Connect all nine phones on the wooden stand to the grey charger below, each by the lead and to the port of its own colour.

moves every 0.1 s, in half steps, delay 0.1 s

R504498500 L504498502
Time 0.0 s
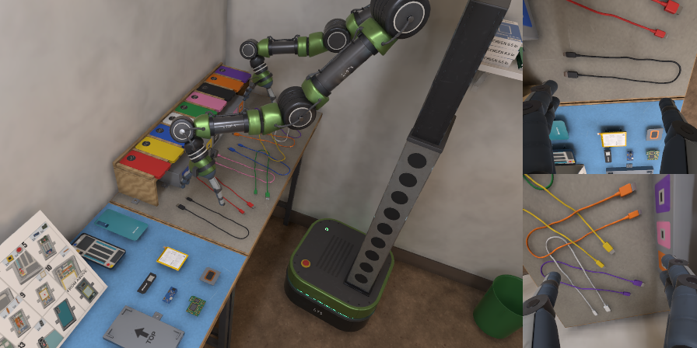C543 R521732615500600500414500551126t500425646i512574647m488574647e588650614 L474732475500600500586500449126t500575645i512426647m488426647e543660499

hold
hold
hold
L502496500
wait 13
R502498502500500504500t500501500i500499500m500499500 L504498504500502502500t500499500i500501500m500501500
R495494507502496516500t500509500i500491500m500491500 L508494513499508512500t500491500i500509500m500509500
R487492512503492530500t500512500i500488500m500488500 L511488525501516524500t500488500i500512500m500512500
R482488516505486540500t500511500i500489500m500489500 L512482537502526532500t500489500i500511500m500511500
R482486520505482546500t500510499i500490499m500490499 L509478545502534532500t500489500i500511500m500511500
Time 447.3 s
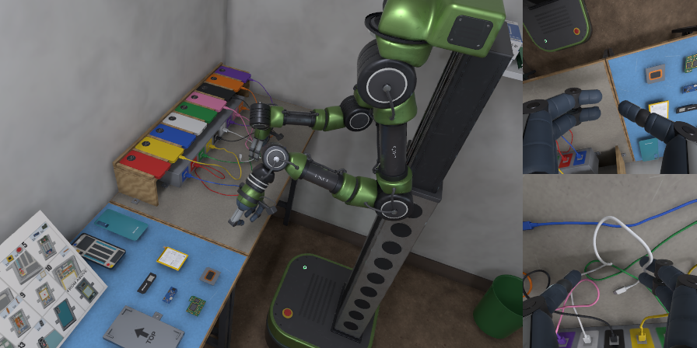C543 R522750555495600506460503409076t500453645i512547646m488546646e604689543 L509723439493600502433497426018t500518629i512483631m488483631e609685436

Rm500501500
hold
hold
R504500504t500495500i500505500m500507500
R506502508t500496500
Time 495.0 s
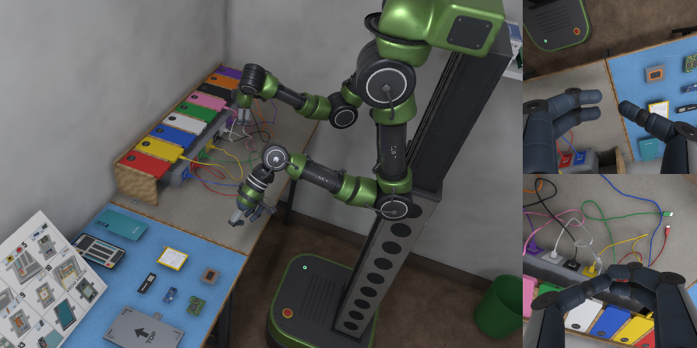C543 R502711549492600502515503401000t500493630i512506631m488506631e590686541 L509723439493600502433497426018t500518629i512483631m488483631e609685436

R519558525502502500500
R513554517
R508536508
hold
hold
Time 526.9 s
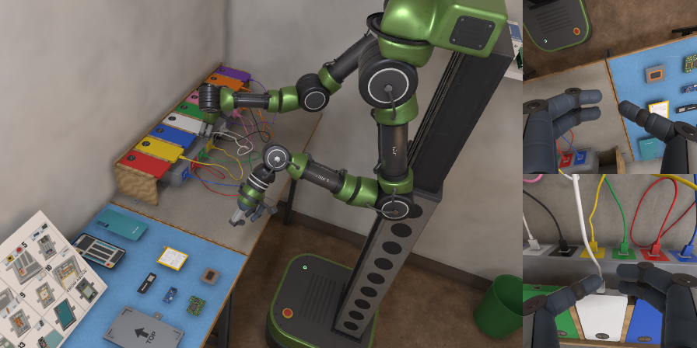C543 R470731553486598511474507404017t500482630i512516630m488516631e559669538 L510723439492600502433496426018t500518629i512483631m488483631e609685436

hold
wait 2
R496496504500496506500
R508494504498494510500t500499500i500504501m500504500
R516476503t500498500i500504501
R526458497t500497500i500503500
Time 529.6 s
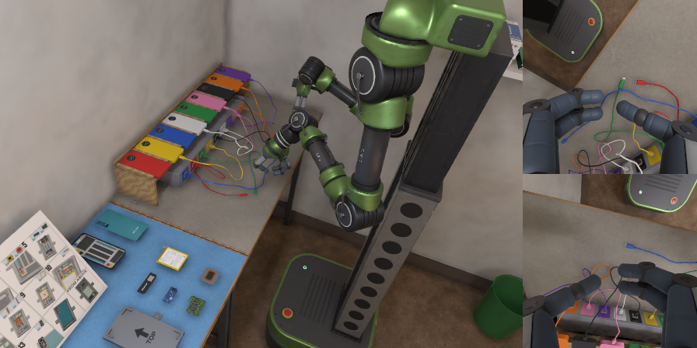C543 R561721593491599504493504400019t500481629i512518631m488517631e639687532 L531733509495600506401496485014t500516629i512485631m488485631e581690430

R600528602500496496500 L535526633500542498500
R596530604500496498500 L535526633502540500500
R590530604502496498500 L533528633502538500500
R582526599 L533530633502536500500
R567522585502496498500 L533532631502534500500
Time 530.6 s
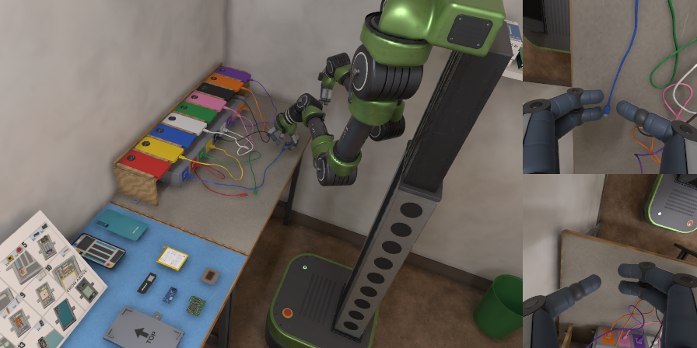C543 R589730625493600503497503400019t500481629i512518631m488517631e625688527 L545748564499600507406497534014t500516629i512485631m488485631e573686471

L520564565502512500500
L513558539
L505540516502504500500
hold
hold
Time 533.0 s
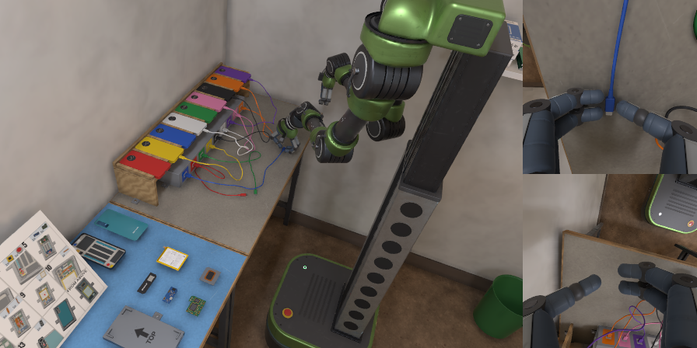C543 R589730625493600504497503400019t500481629i512518631m488517631e626688526 L549763576500600508410497543014t500516629i512485631m488485631e573681482

Li500505500m500505500
Lt500495500i500505500m500505500
Lt500500501i500505500m500501500
Lt500497498i500503498m500503498
hold
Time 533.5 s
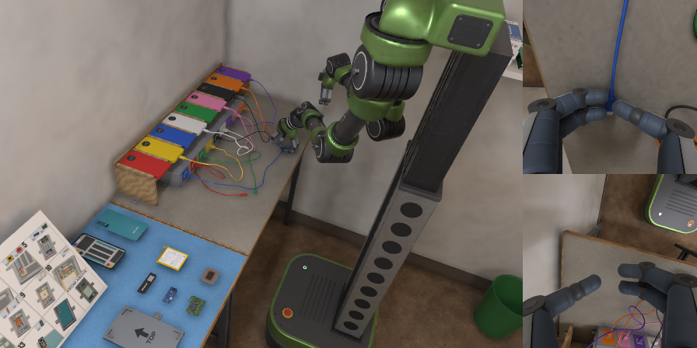C543 R589730625493600504497503400019t500481629i512518631m488517631e626688526 L549763576500600508410496543004t500512630i512490632m488490631e573681482

Lt500496497i500504497m500503498
Lt500496499m500504499
Lt500496498
Lt500495498i500505498m500505498
hold
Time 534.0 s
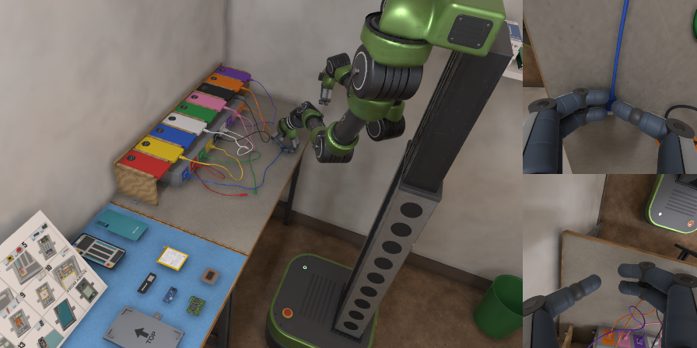C543 R589730625493600504497503400019t500481629i512518631m488517631e626688527 L549763576500600508410496543003t500510629i512490631m488490631e573681482

hold
L496484492500498500500t500494497i500506497m500506497
L493464482500494500500
L483438463500486500500t500492495m500507496
L474418447500480500500
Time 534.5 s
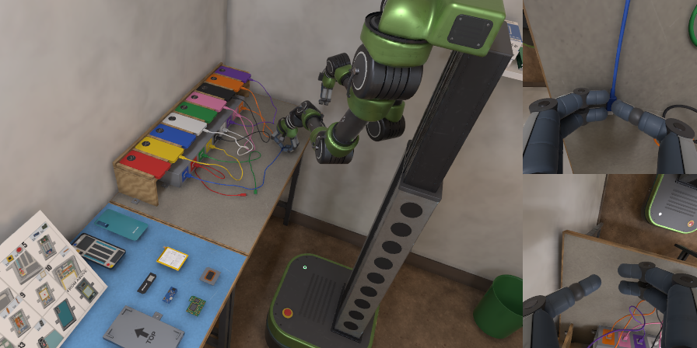C543 R589730625493600504497503400019t500481629i512518631m488517631e626688527 L548760575500600508409496541003t500511629i512491631m488491631e573683479

L463406429500472500500
L453400420500466500500t500490494i500507496m500508496
L445402420500458500500
L441406426498454500500
L436412436498452500500t500489493i500508496m500509495
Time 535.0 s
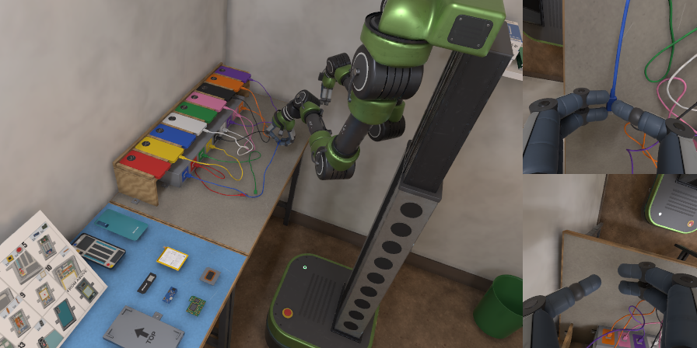C543 R589730625493600504497503400019t500481629i512518631m488517631e625688527 L539741561498600508402496520003t500511629i512491631m488491631e572687467

L436418444498450500500
L434428449500450500500t500488492i500509495m500510494
L434436453500450500500
L432444457500450500500t500487491
L431450461498450500500
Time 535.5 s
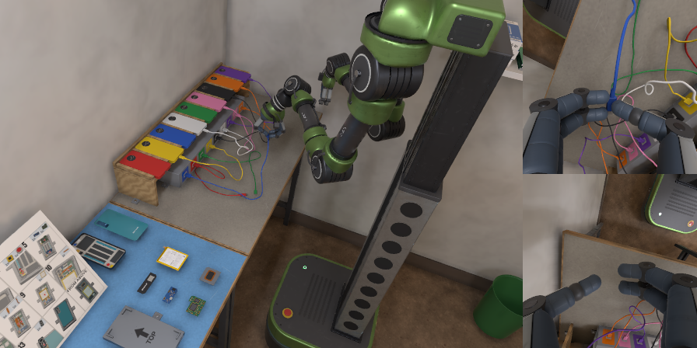C543 R589730625493600504497503400019t500481629i512518631m488517631e625688527 L524724549496600507402497481003t500511629i512491631m488491631e569686468

L431460465498452500500t500486490i500510494m500511493
L429466469498452500500
L429470471500452502500t500485489i500511494m500512493
L427474471500450502500
L421476473502450502500t500484488i500512493m500513492
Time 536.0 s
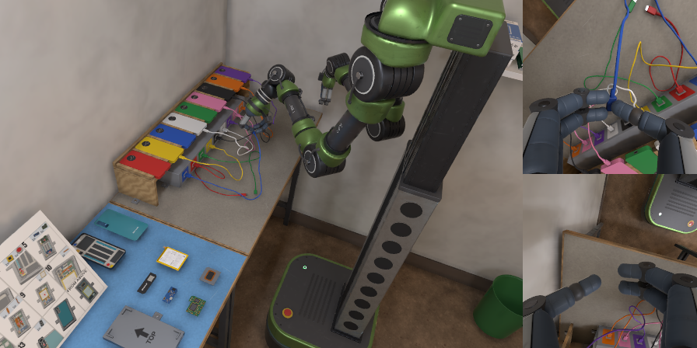C543 R589730625493600504497503400019t500481629i512518631m488517631e625688527 L511718544494600505412497452003t500511629i512491631m488491631e563684473

L415478475502450502500
L409480474502452504500
L401482476504452504500t500483487i500513493m500514491
L393486478504452504500
L385492480504452502500t500482486i500513492m500515490
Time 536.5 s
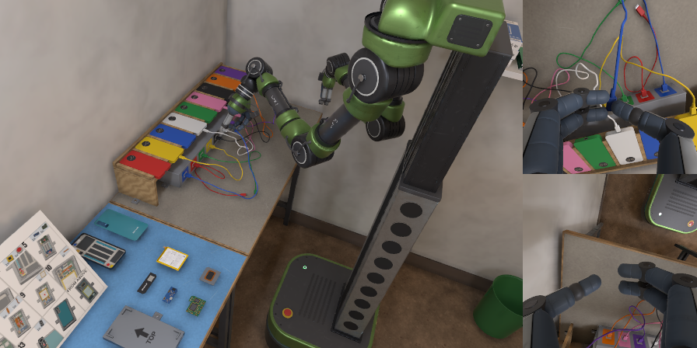C543 R589730625493600504497503400019t500481629i512518631m488517631e626688526 L492714539491599504434497425002t500511629i512491631m488491631e552679480

L385508480500452500500
L391522478500454498500t500481485i500514492
L425524481498468498500
L460514488500482500500t500480484i500515491m500516489
L488504494
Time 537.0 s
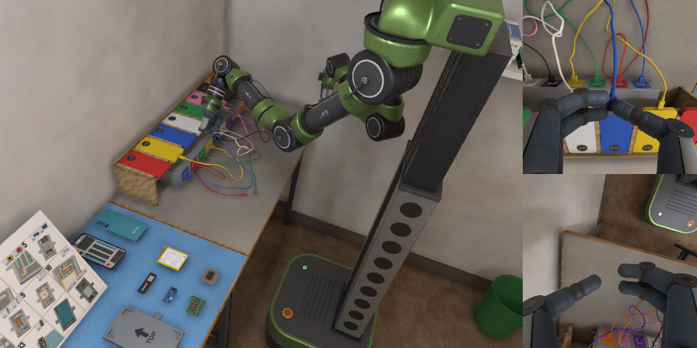C543 R589730625493600504497503400019t500481629i512518631m488517631e626688526 L471717535491600501460497409002t500510629i512491631m488491631e539671486

Lt500480483m500517489
hold
hold
hold
L496518496498500498500
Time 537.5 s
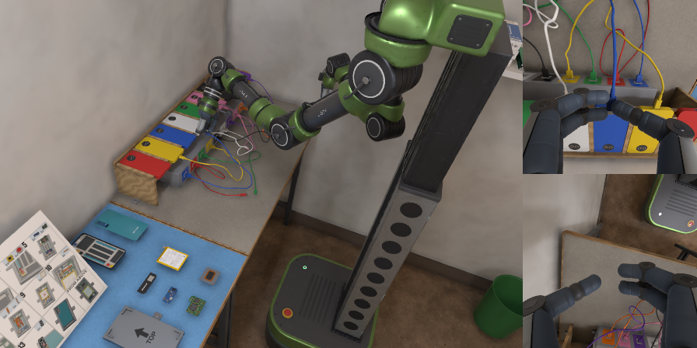C543 R589730625493600504497504400019t500481629i512518631m488517631e626688526 L470717535490600501461497408002t500510629i512491631m488491631e539670486

L492534494498498498500
L488548492498496496500
L486552491
L482554495498498498500
L478550499
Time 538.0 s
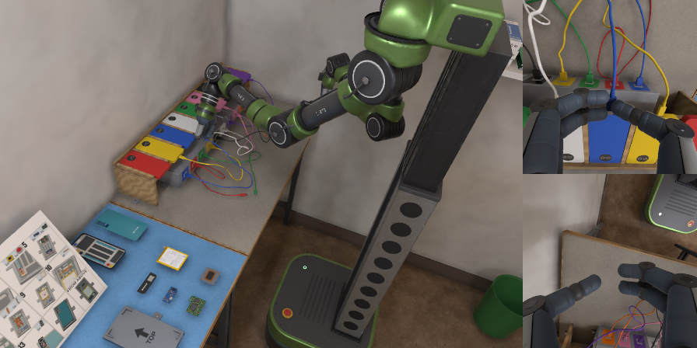C543 R589730625493600504497503400019t500481629i512518631m488517631e626688526 L468725534492600500463497407002t500510629i512491631m488491631e536669487

L484536501
hold
hold
hold
L500498496
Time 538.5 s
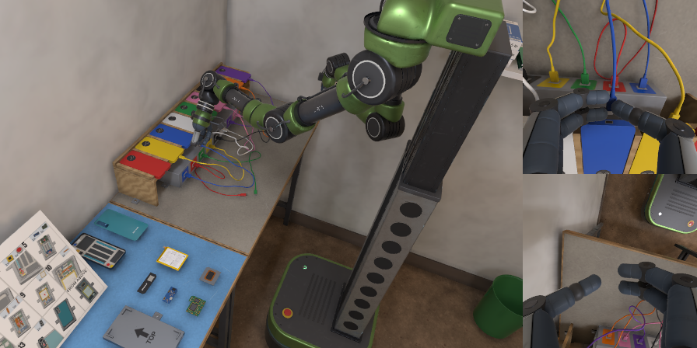C543 R589730625493600504497503400019t500481629i512518631m488517631e626688526 L465731535493600499463496407002t500510629i512491631m488491631e534666488

hold
L496498500
L490498504
L486498505
L486498503
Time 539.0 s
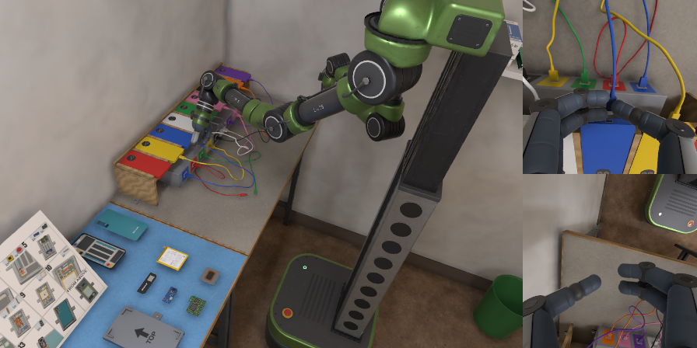C543 R589730625493600504497503400019t500481629i512518631m488517631e626688526 L464731535492600499463496407002t500510629i512491631m488491631e533665489

L486498503
L490498502
L490498500502508500500
L490496498502522500500
L490496498
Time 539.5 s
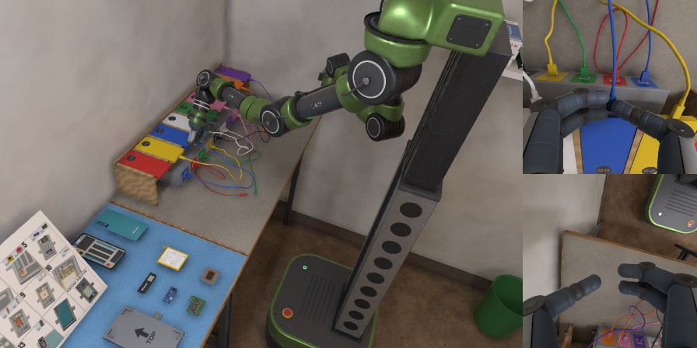C543 R589730625493600504497503400019t500481629i512518631m488517631e626688526 L461731536493600500461497408002t500510629i512491631m488491631e532663490

L492496502500502502500
L494496502500494502500
L494496500500506502500
L494498498504516508500
L496500498511516518500m500517487
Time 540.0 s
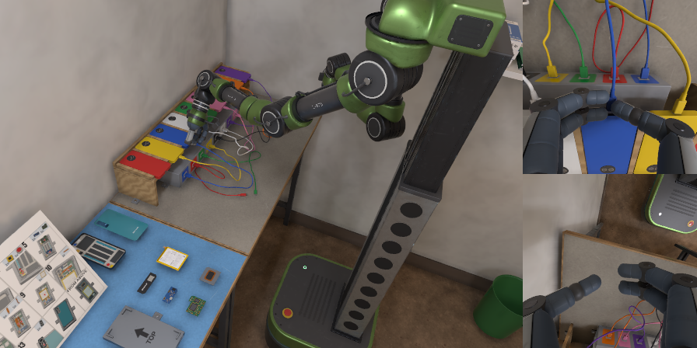C543 R589730625493600504497503400019t500481629i512518631m488517631e626688526 L461731536492600500455496411003t500510629i512491631m488491631e532664489

L498500498513508523500
L498500498511504518500
hold
hold
hold
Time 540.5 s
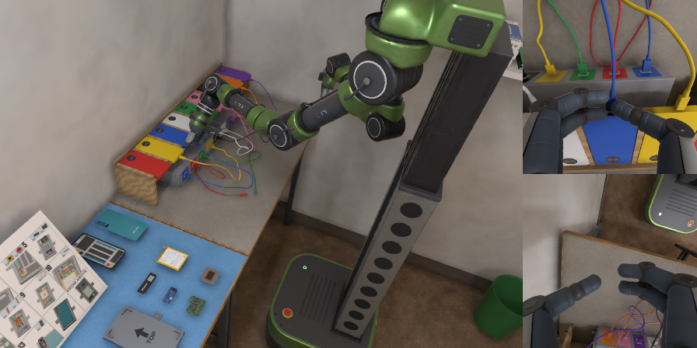C543 R589729625493600504497504400019t500481629i512518631m488517631e626688527 L460732536482598506451497413003t500510629i512490631m488490631e538671484

hold
L498496500t500484488i500512493m500514490
L500496500t500494496i500504498m500505497
Lt500501500i500499500m500499500
L500498498t500502500i500498500m500498500
L508500494504496504500t500504500i500496500m500496500
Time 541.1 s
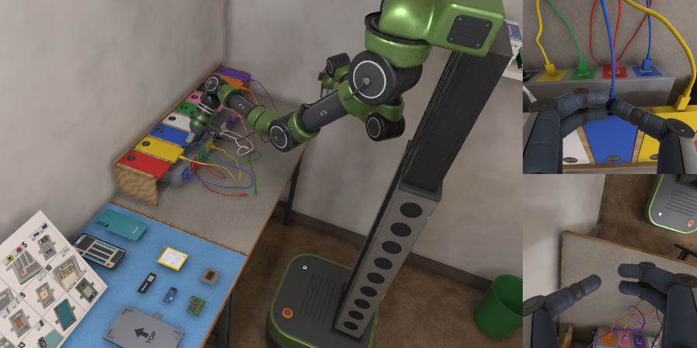C543 R589730625493600504497503400019t500481629i512518631m488517631e625688526 L460731536482598507451497413004t500511628i512490631m488490631e538671484

L519504487506494508500t500505500i500495500m500495500
L525506483510492510500t500504501i500495500m500494500
L529506481510492512500t500503501m500496500
L527506481512492512500i500498500m500498500
L527506481510492512500i500499499
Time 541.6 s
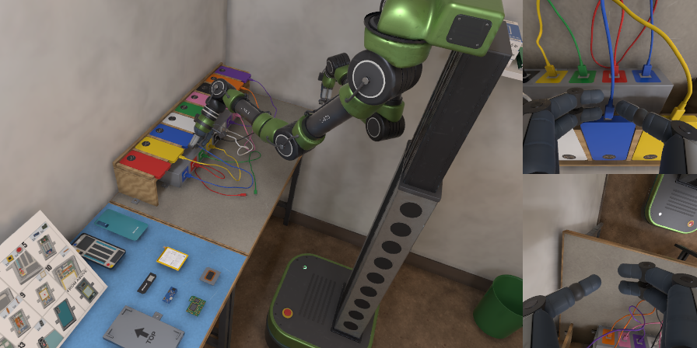C543 R589729625493600504497504400019t500481629i512518631m488517631e625688526 L464733533474596511455498411015t500516629i512484632m488484631e544677479

L519504487508494508500t500501500i500500499
L510502492
L504500496502498502500
hold
hold
hold
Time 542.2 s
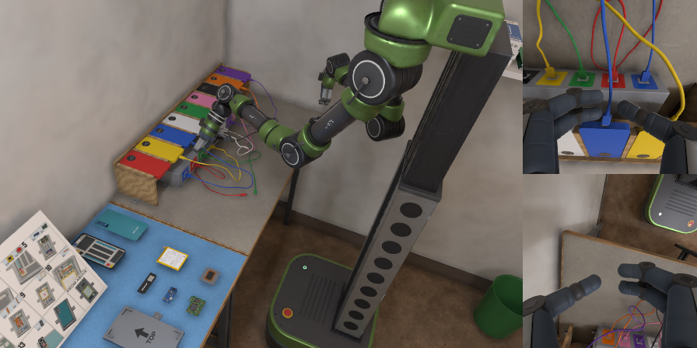C543 R589730625493600504497503400019t500481629i512518631m488517631e625688526 L466733532470595514458500409016t500517629i512484631m488484631e548679475

L500496502496512500500
L498494506492524502500
L496494510490534502500
L496494510490534502500
L496496510492524502500
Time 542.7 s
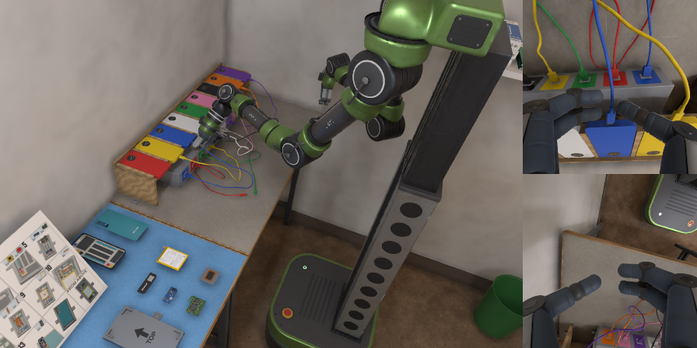C543 R589730625493600504497503400019t500481629i512518631m488517631e626688526 L466733534472595513444495417016t500517629i512484631m488484631e548679475

L500496510496514502500
hold
L502498502
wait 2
L502500502
L502500504
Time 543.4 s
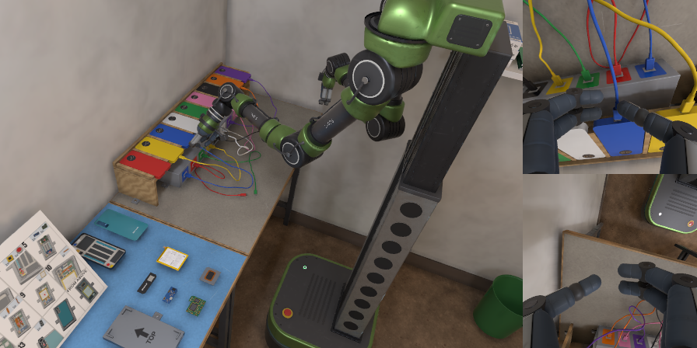C543 R589730625493600504497503400019t500481629i512518631m488517631e626688526 L465732535472595513439493421016t500517629i512484631m488484631e548679476

L502500506
hold
hold
hold
L498498500
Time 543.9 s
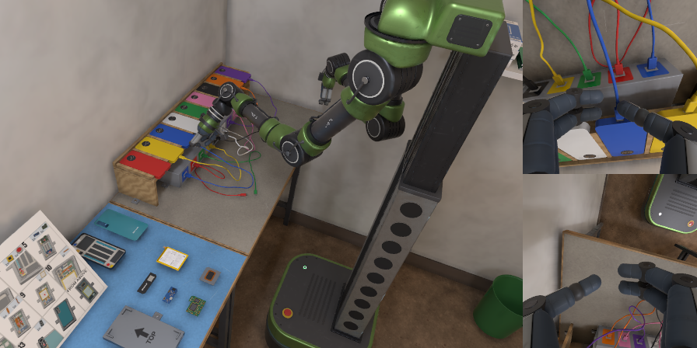C543 R589730625493600504497503400019t500481629i512518631m488517631e626688526 L465733536472595513439493421016t500517629i512484631m488484631e548679477

L496498500
hold
hold
hold
L496496502498500496500t500501501
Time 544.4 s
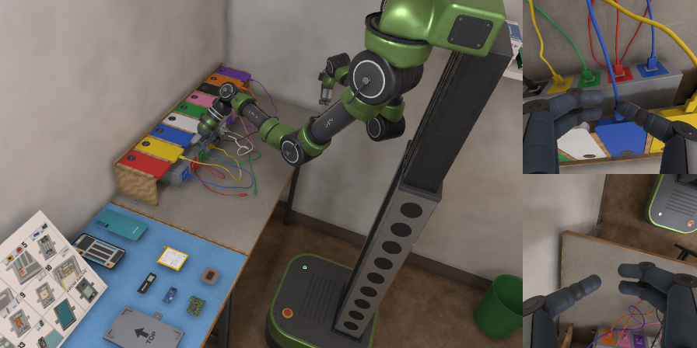C543 R589729625493600504497504400019t500481629i512518631m488517631e626688527 L465733536472595513440493421016t500517629i512484631m488484631e547678477

L496494502496500492500
L496494504494494490500
L496494506494486490500
L496494508496480492500
L498496508498480496500t500501501
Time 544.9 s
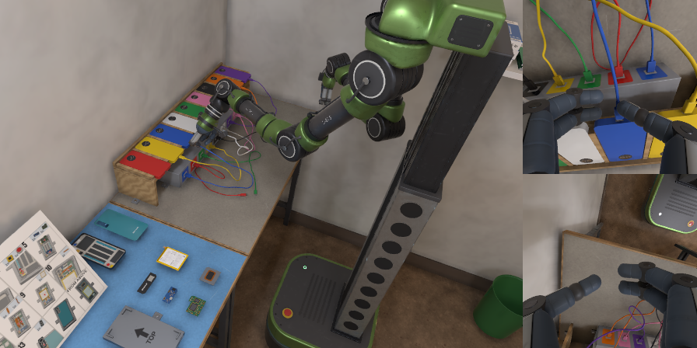C543 R589729625493600504497504400019t500481629i512518631m488517631e626688527 L465732537478597508444494417016t500517629i512484631m488484631e544675481

L498496506500486498500
L498496504500492500500
hold
hold
hold
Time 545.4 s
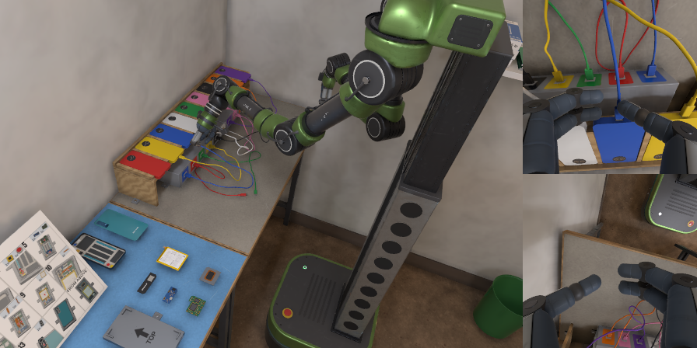C543 R589729625493600504497504400019t500481629i512518631m488517631e626688527 L465732537478597506450494413016t500517630i512484631m488484631e542673483

L496498502
L494498504
L492496504
L490494506
L488494506t500499500
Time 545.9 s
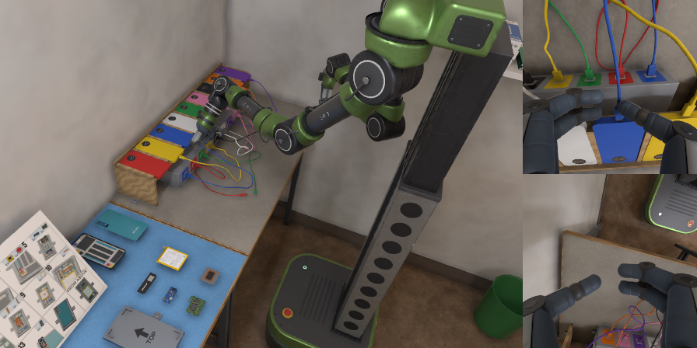C543 R589729625493600504497504400019t500481629i512518631m488517631e625688527 L465732538478597506450494413017t500518630i512484631m488484631e542673484

L488496508
L488496508
L486496509
hold
hold
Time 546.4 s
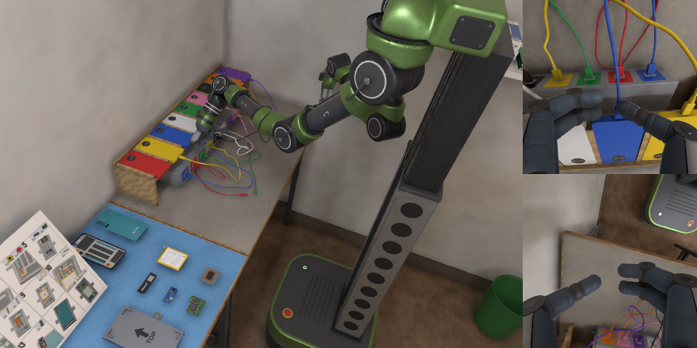C543 R590729625493600504497504400019t500481629i512518631m488517631e626688527 L465732538478597506451494413016t500517630i512484631m488484631e541672485

hold
L494498500502500498500
L502494492502500496500t500504500i500496500m500496499
L510478488t500505500
L521458485500500498500t500506500
L551446472t500503500m500499500
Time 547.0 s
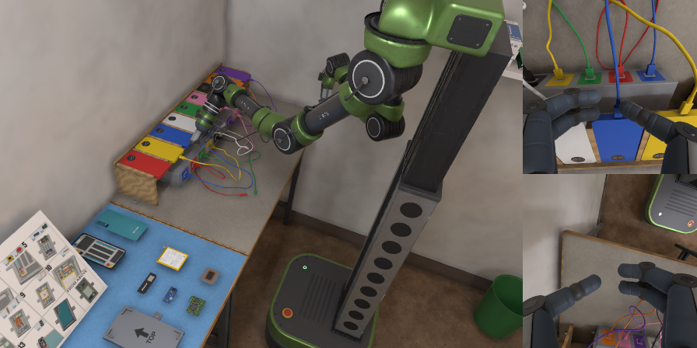C543 R589730625494600504497503400019t500481629i512518631m488517631e625688527 L465729537480598506451496413023t500521630i512481631m488480630e542674483

L582446455500498500500t500501500
L593454425504492504500t500499500
L584460399508486508500t500496500i500504500m500504500
L567466374512478510500t500495500m500505500
R494498496 L551470362514474513500t500499500i500501500m500501500
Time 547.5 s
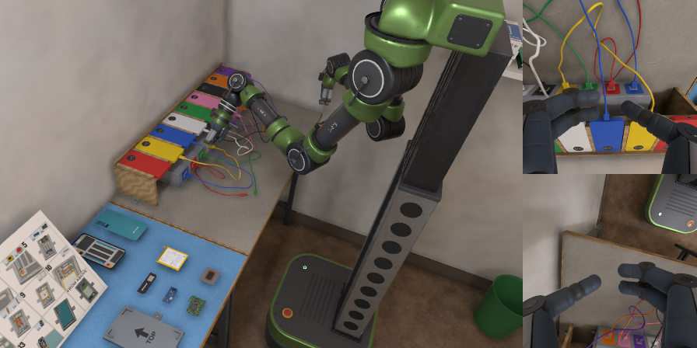C543 R589729625493600504497503400019t500481629i512518631m488517631e625688526 L481719522476597509457497410019t500519630i512483631m488483630e556684468

R473496481500496500500t500504499i500497499m500497499 L542474355515468515500t500494497i500504498m500504498
R447494466500490500500t500502500i500498500m500498500 L536478355517466515500t500498500i500502500m500501500
R418492445500484500500t500505497i500496498m500496498 L533484359517460515500t500495498i500504499m500504499
R399490432500480502500t500500501i500500501m500500501 L531490367517458515500t500492496i500507498m500507498
R389488422500478502500i500500501 L529496377518456513500t500501501i500499501m500500501
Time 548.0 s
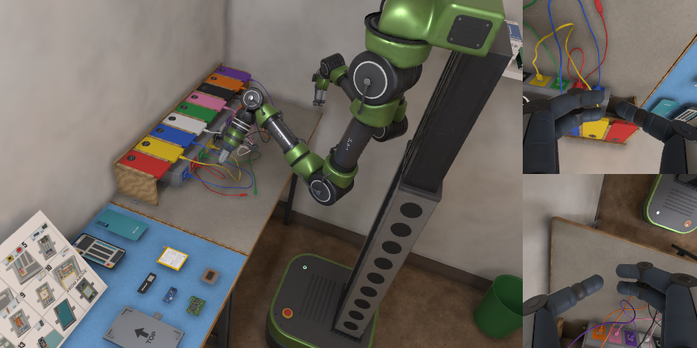C543 R575728616493600503506504400013t500485628i512515630m488515630e629688527 L488715491462592513483507402006t500511626i512488629m488488629e571690447

R387488416500476502500m500501501 L524500387518454513500
R387490410500474500500 L522504397520454511500m500496502
R390492406500470500500 L520508405520454511500
R394494402500468502500 L519510413520454509500
R398494396498466502500 L517510419520454507500
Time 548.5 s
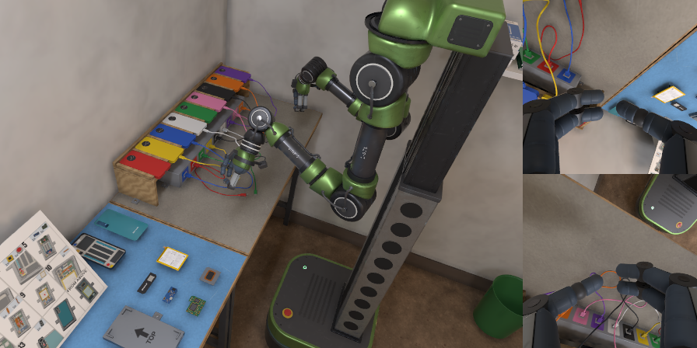C543 R554727599493600503524504403015t500484630i512515631m488515631e633689534 L492716472452587512511520403014t500516629i512485631m488485631e585690437

R404494392498462502500 L515510429522454507500
R410496386498458502500 L515510435522454507500
R419500381498456502500 L512512442522456507500
R425504375498454502500 L512510448524456505500
R433506373498452500500 L512510456524456505500
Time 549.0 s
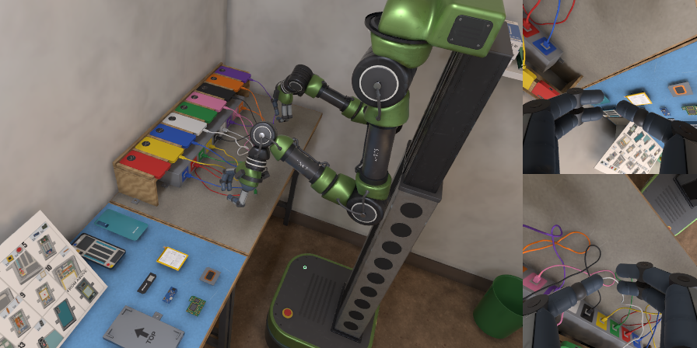C543 R536727576492600500550504414015t500483630i512515631m488515631e631689541 L494719459445583509540535415014t500516629i512485631m488485631e594689434

R439508374498450500500 L512510460526456505500
R447512376498450500500 L509510466526456505500
R455516380498450502500 L509510470528456505500
R464520383498448502500 L507508474528458505500
R470524387498448502500 L509508476528458505500
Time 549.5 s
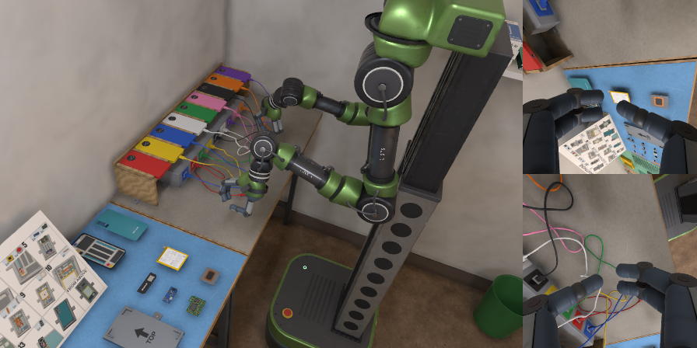C543 R525729551493600497577504436015t500483630i512515631m488515631e627690545 L496721452440579506561551440014t500516629i512485631m488485631e599688436

R480528389498450500500 L509508480528458505500
R486532391498450500500 L507508484528458505500
R490538394498450500500 L505510486528458503500
R492544394498450502500 L504510488528458503500
R494554396498450502500 L506510488528458501500
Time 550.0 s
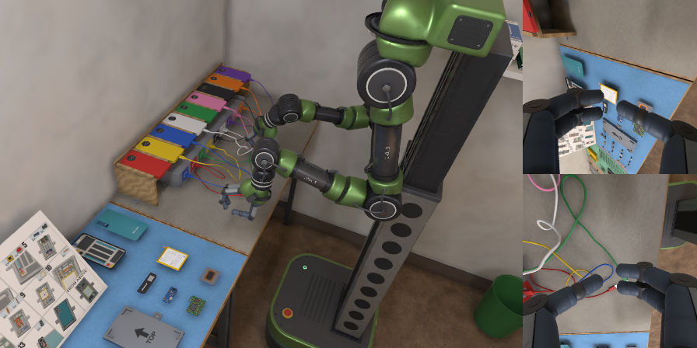C543 R521736528495600495595503468015t500483630i512515631m488515631e624690546 L496723448436577503573562472014t500516629i512485631m488485631e602687438

R496568398498452500500 L506510490526458499500
R499582410498458500500 L504508492526458497500
R501592428498466500500 L502508494526458497500
R502590454498478502500 L502508494526456497500
R501576476 L504510494526456495500
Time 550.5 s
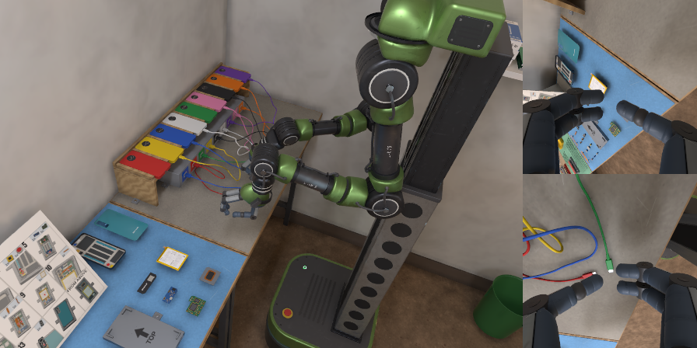C543 R520753511497600493600503495015t500483630i512515631m488515631e620690545 L497725447437578498577563507014t500516629i512485631m488485631e603687440

R502550490 L504510496526458493500
R502524496500498500500 L504508496526458491500
L502508498525458487500
L502508498525458485500
L500508498525460483500
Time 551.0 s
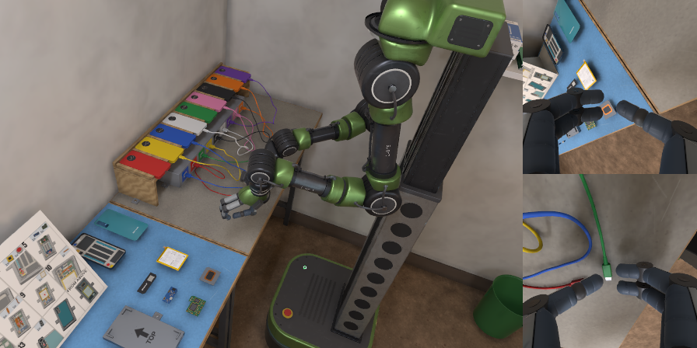C543 R520759509496600493600503497015t500483630i512515631m488515631e619690545 L497727446444583494574553541014t500516629i512485631m488485631e600687442

L500508498523460481500
L500508498523460481500
L502508498521462481500
L502506498517472487500
L502502500
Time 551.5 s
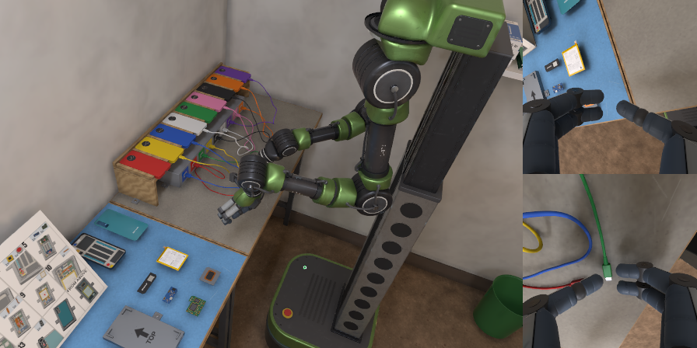C543 R520759509497600493600503497015t500483630i512515631m488515631e619690545 L497729445457590493565536567014t500516629i512485631m488485631e594689443

hold
hold
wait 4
R502500502 L504500502
hold
hold
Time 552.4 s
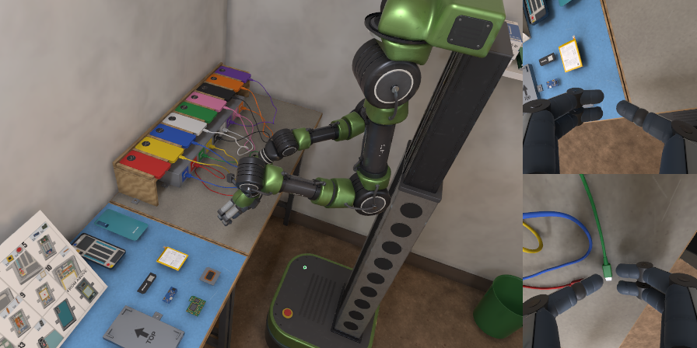C543 R520759509497600493600503497015t500483630i512515631m488515631e619690545 L497729446458591494563534570014t500516629i512485631m488485631e594689443

L504498500
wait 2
L502502500506488494500
L502506500515474487500
L500508500519464483500
R502498500 L500508500521460481500
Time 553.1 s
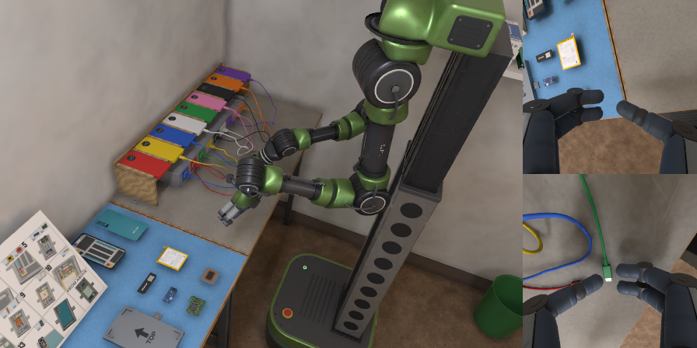C543 R520759510497600493600503497015t500483630i512515631m488515631e619690545 L498730446463593495559528576014t500516629i512485631m488485631e592689444

L500510500521458481500
L502508500519460483500
L502506500515470487500
L502502500
hold
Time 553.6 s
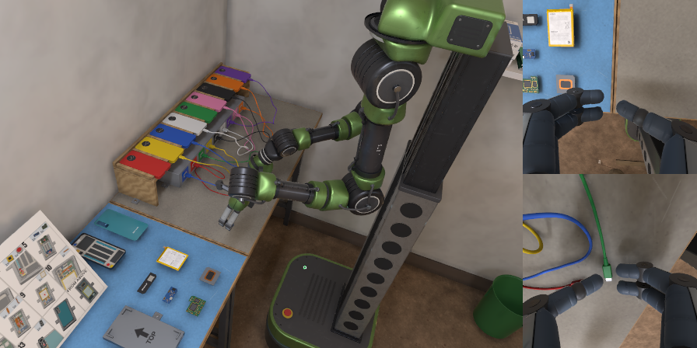C543 R520759510497600493600503497015t500483630i512515631m488515631e619690545 L498732446475597499539511591014t500516629i512485631m488485631e589690444

hold
hold
R498500500500496502500
R496504502500492502500
R496510502
R498514500
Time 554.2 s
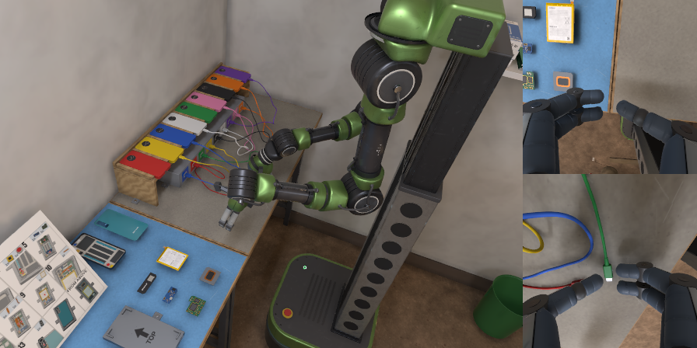C543 R520760510496600493600504500015t500483630i512515631m488515631e619690545 L498732446476597499538510592014t500516629i512485631m488485631e589690444

R500516500
R502516500
R502512500
hold
hold
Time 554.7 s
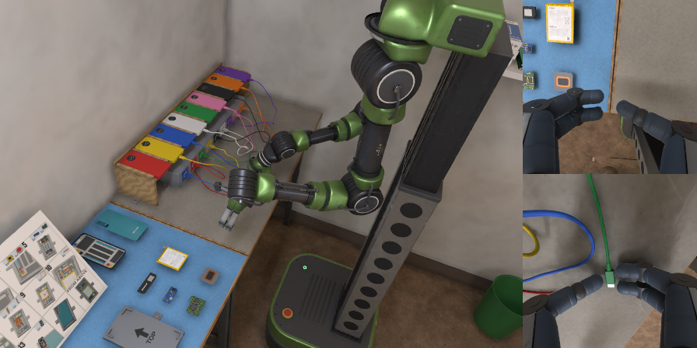C543 R519763510496600493600504501015t500483630i512515631m488515631e618690544 L498732446476597499538510592014t500516629i512485631m488485631e589690444

Rt500505500i500495500m500496500
Rm500495500
Rt500506500i500494500m500495500
Rt500506500i500494500m500495500
Rt500504497i500497498m500497498
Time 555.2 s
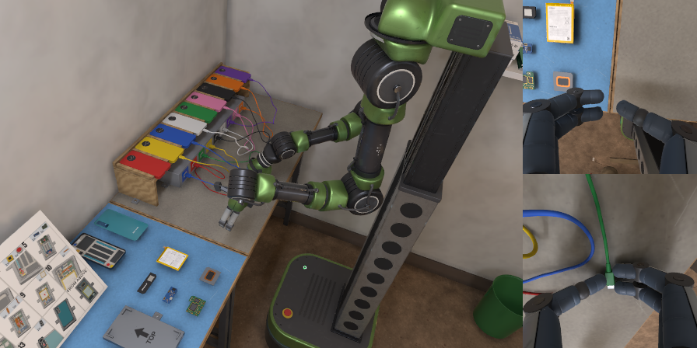C543 R519763510496600493600504501006t500488630i512511632m488511631e618690544 L498732446476597499538510592014t500516629i512485631m488485631e589690444

hold
Ri500497497
Rt500503499i500496498m500497499
Rt500504499m500496499
hold
Rt500505498i500495498m500495498
